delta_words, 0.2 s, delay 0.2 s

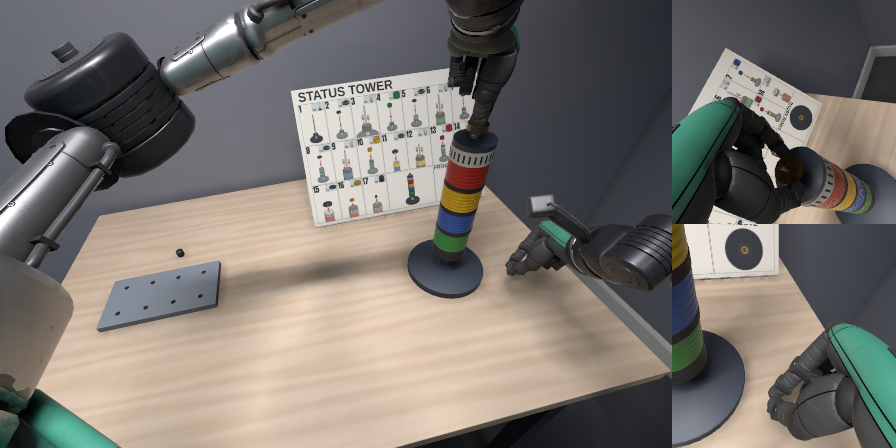R 273 435 354, -33 92 18, 48 0 88, 0, tips 15 37 124, 19 48 125, 6 44 69, -10 41 61, -21 40 55. L 177 192 399, 0 100 1, -49 1 -87, 13, tips 15 -29 124, 15 -69 125, 7 -45 65, -10 -42 58, -22 -41 52. Base. Head 25 33. Camera 1256, -5 67 74, 100 7 0

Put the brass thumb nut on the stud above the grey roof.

R right 0t500503499i499501500m500500500r500500500l500500500 L down 1 open 15t500514500i500488500m500501505r500502503l501502503 B500500500
